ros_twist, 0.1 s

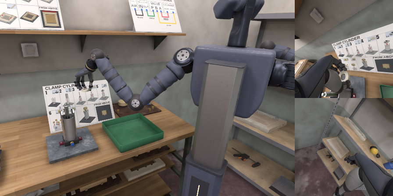R 521 -94 368, 0 0 -100, 100 -7 0, 96, tips 15 -12 123, 21 106 124, 4 106 125, -13 107 122, -28 104 102. L -167 716 298, 0 0 -100, 15 -99 0, 32, tips 15 -23 124, 21 -66 125, 4 -75 125, -12 -69 122, -28 -68 110. Camera -823 -129 647, 78 50 -37, 55 -83 4

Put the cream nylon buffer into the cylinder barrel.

right_twist: {linear: {x: 0.000, y: 0.000, z: 0.000}, angular: {x: 0.00, y: 0.00, z: 0.00}}
right_gripper: {position: 0.096}
right_thumb: {thumb_x: 0.000, thumb_y: 0.000, thumb_z: 0.000}
right_index: {index_x: 0.000, index_y: 0.000, index_z: 0.000}
right_middle: {middle_x: 0.000, middle_y: 0.000, middle_z: 0.000}
right_ring: {ring_x: 0.000, ring_y: 0.000, ring_z: 0.000}
right_little: {little_x: 0.000, little_y: 0.000, little_z: 0.000}
left_twist: {linear: {x: -0.231, y: -0.030, z: -0.006}, angular: {x: -0.03, y: 0.01, z: 0.31}}
left_gripper: {position: 0.017}
left_thumb: {thumb_x: 0.004, thumb_y: -0.018, thumb_z: -0.005}
left_index: {index_x: 0.000, index_y: 0.000, index_z: 0.000}
left_middle: {middle_x: 0.000, middle_y: 0.000, middle_z: 0.000}
left_ring: {ring_x: 0.000, ring_y: 0.000, ring_z: 0.000}
left_little: {little_x: 0.000, little_y: 0.000, little_z: 0.000}
